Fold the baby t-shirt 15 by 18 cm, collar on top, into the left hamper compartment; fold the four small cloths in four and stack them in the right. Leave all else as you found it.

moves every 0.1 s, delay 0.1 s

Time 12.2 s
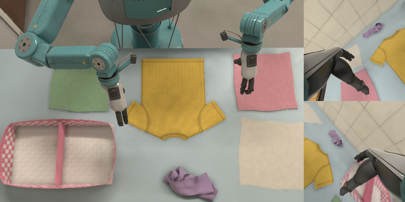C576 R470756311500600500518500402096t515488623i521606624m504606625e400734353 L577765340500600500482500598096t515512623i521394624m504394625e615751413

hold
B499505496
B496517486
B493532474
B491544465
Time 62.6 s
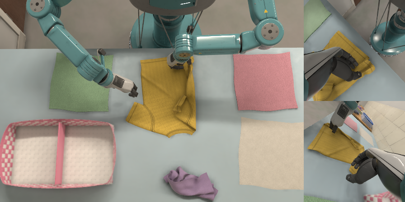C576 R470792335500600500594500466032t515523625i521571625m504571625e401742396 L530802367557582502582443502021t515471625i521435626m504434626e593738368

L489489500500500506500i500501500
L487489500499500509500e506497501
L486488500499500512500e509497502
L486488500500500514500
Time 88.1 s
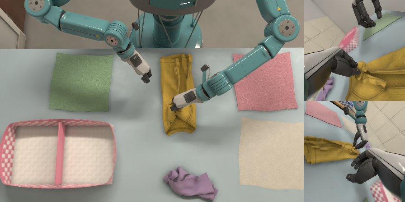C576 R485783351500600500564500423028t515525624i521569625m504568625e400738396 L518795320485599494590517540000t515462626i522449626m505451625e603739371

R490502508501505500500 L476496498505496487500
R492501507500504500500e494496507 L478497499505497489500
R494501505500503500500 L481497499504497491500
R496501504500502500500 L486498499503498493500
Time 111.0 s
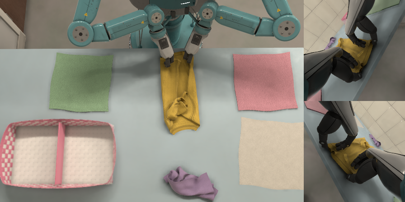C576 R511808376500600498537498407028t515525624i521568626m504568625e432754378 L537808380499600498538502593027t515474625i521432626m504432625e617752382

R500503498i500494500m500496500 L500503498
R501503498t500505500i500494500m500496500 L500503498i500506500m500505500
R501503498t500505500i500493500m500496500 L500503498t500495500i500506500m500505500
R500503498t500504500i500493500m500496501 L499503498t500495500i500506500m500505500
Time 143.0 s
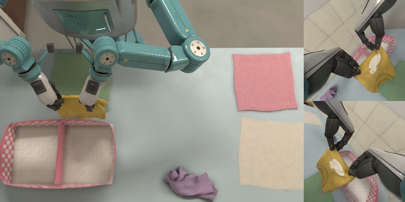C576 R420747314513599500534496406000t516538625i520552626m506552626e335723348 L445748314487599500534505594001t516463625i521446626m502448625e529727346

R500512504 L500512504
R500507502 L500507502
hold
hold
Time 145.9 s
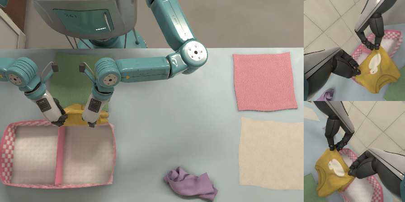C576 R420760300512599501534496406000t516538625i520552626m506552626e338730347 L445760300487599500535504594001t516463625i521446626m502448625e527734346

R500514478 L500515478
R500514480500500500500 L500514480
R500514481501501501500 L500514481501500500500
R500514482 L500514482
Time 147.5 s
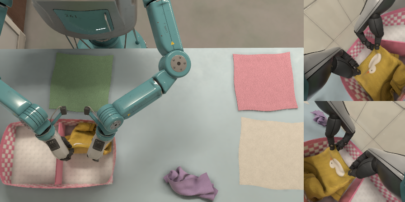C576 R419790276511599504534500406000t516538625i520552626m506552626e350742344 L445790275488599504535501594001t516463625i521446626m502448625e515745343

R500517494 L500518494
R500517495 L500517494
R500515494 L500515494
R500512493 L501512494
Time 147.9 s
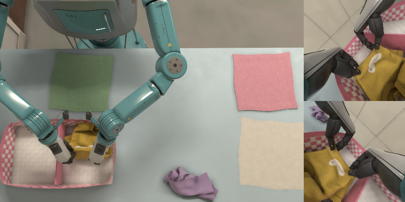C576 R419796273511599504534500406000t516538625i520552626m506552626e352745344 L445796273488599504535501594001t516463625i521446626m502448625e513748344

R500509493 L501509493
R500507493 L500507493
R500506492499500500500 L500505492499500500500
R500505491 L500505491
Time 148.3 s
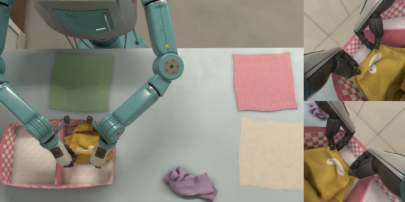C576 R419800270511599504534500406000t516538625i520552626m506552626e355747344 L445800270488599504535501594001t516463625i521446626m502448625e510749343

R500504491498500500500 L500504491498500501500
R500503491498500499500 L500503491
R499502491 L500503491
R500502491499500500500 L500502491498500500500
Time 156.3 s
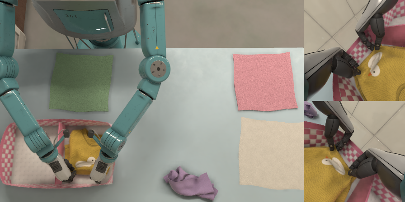C576 R419802256514599496534491406000t516538625i520552626m506552626e366747342 L445802256486599496535509593001t516463625i521446626m502448625e499748341

R501486504502500500500e493490497 L500486504502500500500
R500483505502500501500 L500483505
R501481505502500501500 L500481505502500500500
R501479503 L501480504
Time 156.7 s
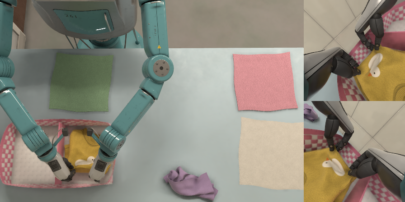C576 R419797258514599498533493406000t516538625i520552626m506552626e363744341 L445797258486599498535507594001t516463625i521446626m502448625e502746341

R501479502501500500500 L500479503501500500500
R500479501 L500479501
R500477500 L500478500
R500475500 L500475500
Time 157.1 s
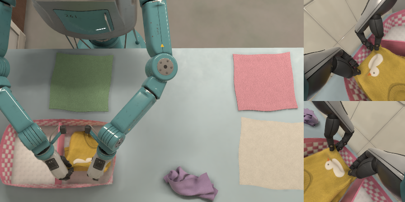C576 R420787259513599499533495406000t516538625i520552626m506552626e361739340 L445787259486599499534506594001t516463625i521446626m502448625e505741340

R500472501 L500472501
R500469500 L500469501
R500467500 L500467500
R500466500e498481498 L500466500e501480499
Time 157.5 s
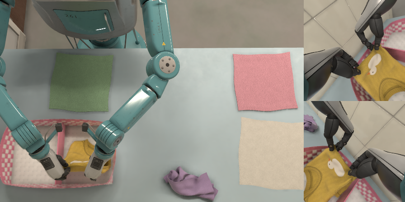C576 R420774259513599499533495406000t516538625i520552626m506552626e360733339 L445774259486599499534506594001t516463625i521446626m502448625e505735339

R500466500499500499500e498480499 L500466500499500500500
R500466500 L501465500
R500466501 L501466500
R500468500499500500500 L500468500
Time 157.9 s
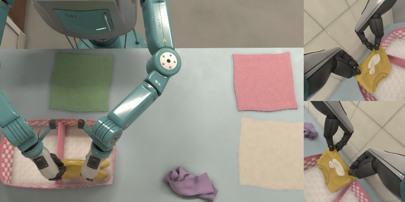C576 R420761259514599498533493406000t516538625i520552626m506552626e360727339 L445761259486599498534507594001t516463625i521446626m502448625e506729338

R500469500 L500469500499500500500
R500471500 L500471500
R500474500 L500474500
R500478500499500500500 L500479500500500501500
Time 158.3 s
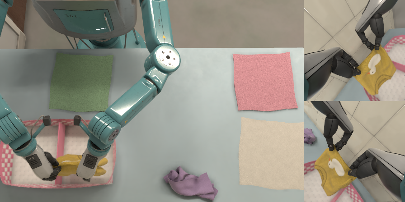C576 R420747259514599497533492406000t516538625i520552626m506552626e362719339 L445747259486599497534508594001t516463625i521446626m502448625e504721337

R500483500 L500483500
R500488500 L500487500499500500500
R500492500 L500492500
L500497500
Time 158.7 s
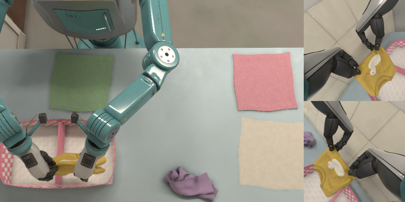C576 R420740259514599496533492406000t516538625i520552626m506552626e363716339 L445740259485599496534509594001t516463625i521446626m502448625e503718337

L500499500
R500500500
hold
hold
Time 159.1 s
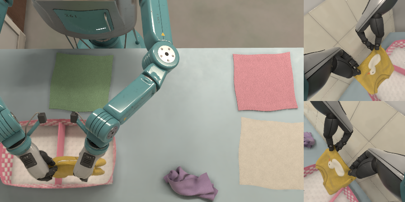C576 R420739259514599496533492406000t516538625i520552626m506552626e363716339 L445739259485599496534509594001t516463625i521446626m502448625e503718337

hold
hold
B499504500
B496513500
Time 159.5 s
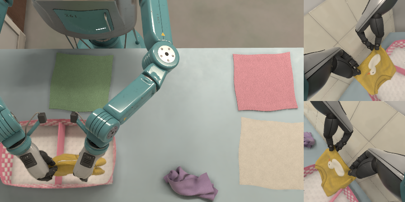C576 R420739259514599496533492406000t516538625i520552626m506552626e363716339 L445739259485599496534509593001t516463625i521446626m502448625e503718337

B492523500
B489532500
B487540499
B484547499
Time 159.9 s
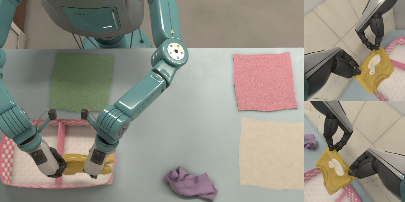C576 R431739263514599496533492406000t516538625i520552626m506552626e377716343 L456739263485599496534509594001t516463625i521446626m502448625e517718342

B482553500
B481558500
B480561499
B480561499
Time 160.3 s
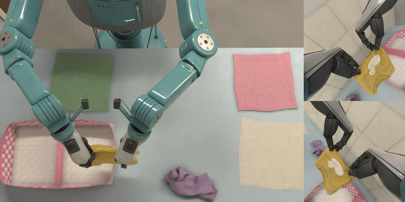C576 R456739271514599496533492406000t516538625i520552626m506552626e402716352 L481739271485599496534509593001t516463625i521446626m502448625e543718350

B480560499
B480558499
B481555500
B484550500
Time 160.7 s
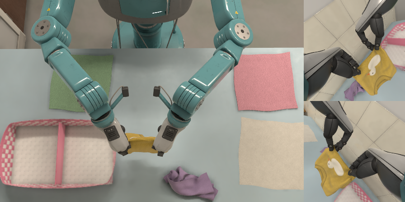C576 R482739279514599496533492406000t516538625i520552626m506552626e429716360 L508739279485599496535509593001t516463625i521446626m502448625e569718359

B486543500
B488534499
B491525499
B495516500
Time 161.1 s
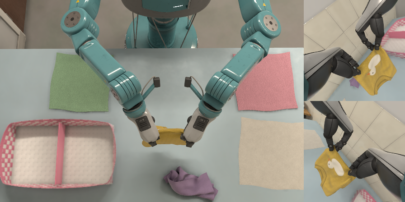C576 R499739285514599496533492406000t516538625i520552626m506552626e442716365 L525739285485599496535509593001t516463625i521446626m502448625e583718363

B498507500
hold
hold
hold
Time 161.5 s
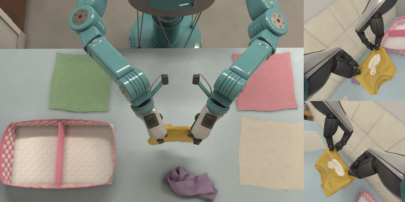C576 R503739286514599496532492406000t516538625i520552626m506552626e446716366 L528739286485599496535509593001t516463625i521446626m502448625e587718364

hold
hold
hold
hold
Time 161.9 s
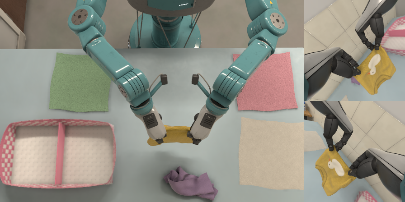C576 R503739286514599496532492406000t516538625i520552626m506552626e446716366 L528739286485599496535509593001t516463625i521446626m502448625e587718364

hold
hold
hold
hold
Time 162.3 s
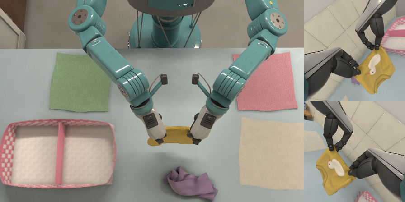C576 R503739286514599496532492406000t516538625i520552626m506552626e446716366 L528739286485599496535509593001t516463625i521446626m502448625e587718364

hold
hold
hold
hold
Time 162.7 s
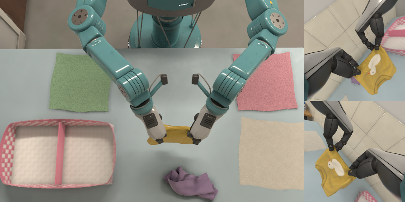C576 R503739286514599496532492406000t516538625i520552626m506552626e446716366 L528739286485599496535509593001t516463625i521446626m502448625e587718364

hold
hold
hold
hold
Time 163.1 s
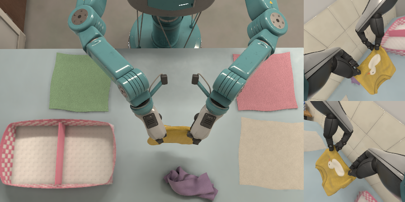C576 R503739286514599496532492406000t516538625i520552626m506552626e446716366 L528739286485599496535509593001t516463625i521446626m502448625e587718364

hold
hold
hold
hold
Rm499487493
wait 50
R500502498499500500500 L500502498499500500500
R500505496497500499500 L500505496497500501500
R501508493494500498500 L501509493495500502500
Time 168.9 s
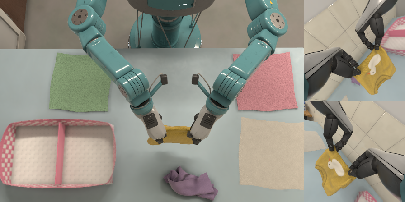C576 R503740285514599495532491406000t516538625i520552626m506552626e446717366 L528740285485599495535510593001t516463625i521446626m502448625e587719364

R501511490492500498500 L502512490492499502500
R501515487491500498500 L502514487490499502500
R501517485489500497500 L502517486490500503500
R501519485488500497500 L503519485489500503500
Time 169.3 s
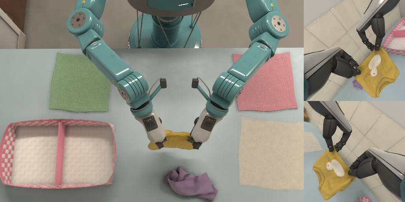C576 R503745280517597483532478408000t516538625i520552626m506551626e443723366 L529745280482597483534522591001t516463625i521446626m502448625e591725365

R501520486489500497500 L503520485489499503500
R501520487490499497500 L501519487489499503500
R500519489490500497500 L501519489490500502500
R500517492492500498500 L501518492493500502500
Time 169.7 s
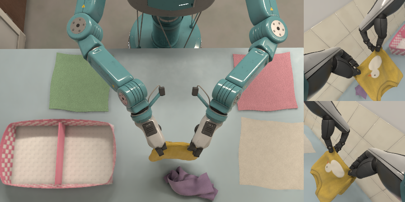C576 R504752275521593470532465412000t516538625i520552626m506551626e442729367 L529752274478593470532536588000t516463625i521446626m502448625e592731365

R501515495494500499500 L501515495495499502500
R501512500496500499500 L501512500496499501500
R500511505 L500511505
R499509509499500499500 L500510509499500501500
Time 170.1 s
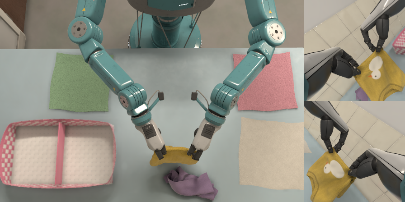C576 R504759272523589461531456416000t516538625i520552626m506551626e441735368 L530759272477589462531544584000t516462625i521446626m502448625e594737367

R499509513499500499500 L500509513499500501500
R500509517e485508506 L500509517499500500500
R500509519499500500500 L500508519499500500500
R500508521 L500509520e515509508
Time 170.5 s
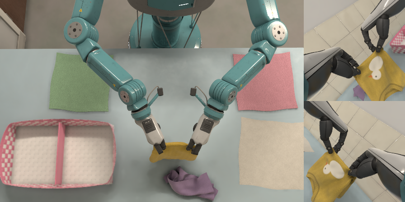C576 R504763278524588460530454417000t516538625i520552626m506551626e434740371 L530763278476589460530546584000t516462625i521446626m502448625e600743370

R500509521 L501509521499500500500e515509508
R500509520 L500509521
R500510520 L500510520
R500511520 L500511519
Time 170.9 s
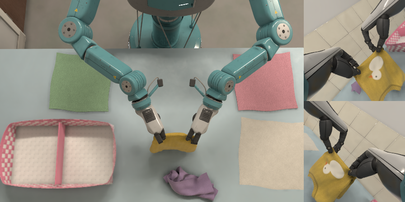C576 R504767287524588459530453417000t516538625i520552626m506551626e429745374 L530767287476588459530547583000t516462625i521446626m502448625e605748373

R500513520 L499513520
R500514520 L500514520
R500514521 L500514521
R500514521 L500514521
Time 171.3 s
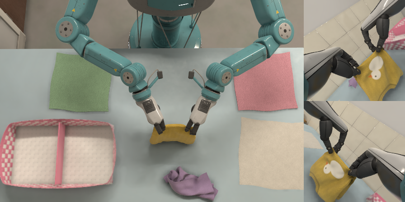C576 R504772296524588459530453417000t516538625i520552626m506551626e425750378 L530772296476588459530547583000t516462625i521446626m502448625e609753378

R500515521e491510510 L500515521
R499516520e491510510 L500516520
R500517520e493512510 L500517520
R500518519e494513510 L500518519
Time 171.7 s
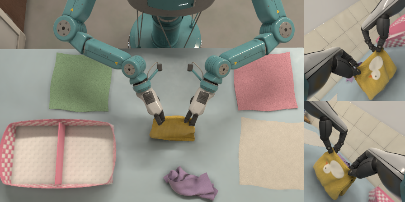C576 R504778304524588459530453417000t516538625i520552626m506551626e422754381 L530778304476588459530547583000t516462625i521446626m502448625e611757381

R500519518e495512510 L500519517
R500520517 L500520517501500500500
R500521516501500500500 L499521517
R500521516502500500500 L499521516502500500500e503508509
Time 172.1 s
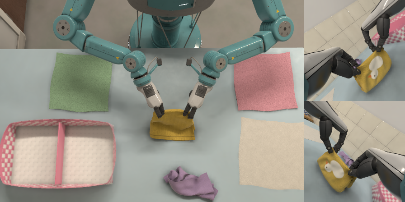C576 R504787313524588459530454417000t516538625i520552626m506551626e420761387 L530787313476588460530546583000t516462625i521446626m502448625e614764387

R500520515502500501500 L500520515502500499500
R500518515 L500518514
R500516514501500501500 L500516514501500500500
R500513513 L500513514502500500500
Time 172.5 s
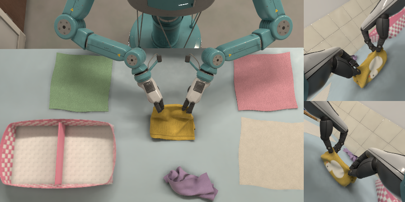C576 R504795318523589461531456416000t516538625i520552626m506551626e419764390 L530795318477589461531545584000t516462625i521446626m502448625e614766390

R500512513501500500500 L500512513
R500511514502500500500 L500511513501500499500
R500510513 L500510514501500499500
R500510513501500501500 L500510513
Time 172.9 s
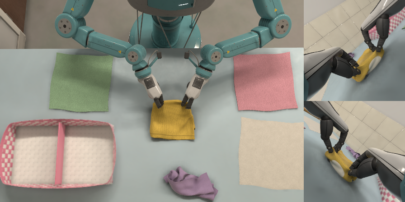C576 R504800325523590463531457415000t516538625i520552626m506551626e418768394 L530800325477590463531543585000t516462625i521446626m502448625e615770394

R500509512501500501500e497502504 L499509512501500500500
R500508511 L500508511
R500506509501500500500 L500506509501500500500
R500505507 L500505507
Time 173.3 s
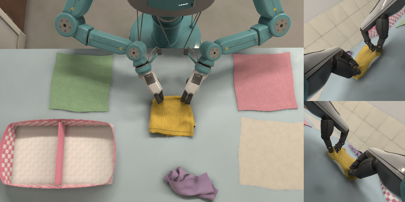C576 R504804330522591464531458414000t516538625i520552626m506551626e418769396 L530804330477591464531542586000t516462625i521446626m502448625e616772397

R500503504 L500503504501500499500
L500502502
hold
hold
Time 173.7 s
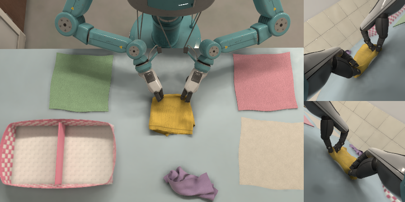C576 R504805331522591465531459414000t516538625i520552626m506551626e417770397 L530805332478591465531540586000t516462625i521446626m502448625e616772397

hold
hold
hold
R500500501 L499500500
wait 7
R500500499502500501500t503533485i499480491m499488494 L500499499501500500500t503468485i498521490m502510495
R500500499503500501500t501519491i500491495m499497496 L500499499502500500500t501481492i499510495m502502498
